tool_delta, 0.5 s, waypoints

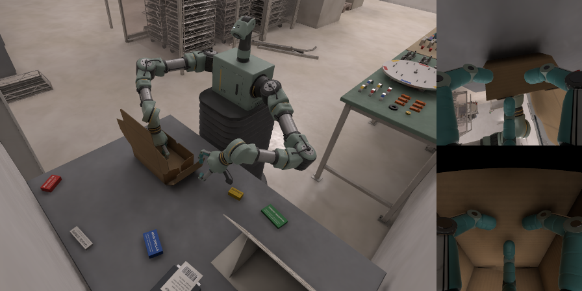R -235 971 979, 14 98 -15, 96 -9 27, 40, tips 0 -28 133, 24 14 132, -24 14 133. L -19 859 802, -54 78 33, -36 14 -92, 48, tips 0 31 132, 28 -16 133, -28 -16 133. Base. Camera 976, 3 67 74, 100 -5 0

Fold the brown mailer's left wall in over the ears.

R504500512499500500515t500496504i516507508m500500500 L522507526500499500499t500500500i500500500m500500500 B500500500
